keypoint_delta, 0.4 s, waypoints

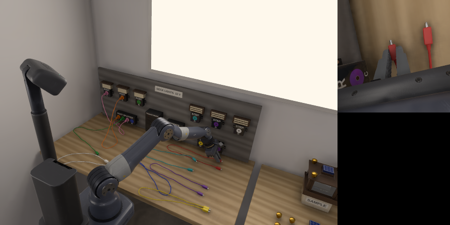R 352 1011 1231, 51 86 -2, -39 21 -90, 12. Base. Camera 1037, 2 49 87, 100 -4 0

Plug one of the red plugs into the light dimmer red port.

R430449514483506523506499541 B500500500
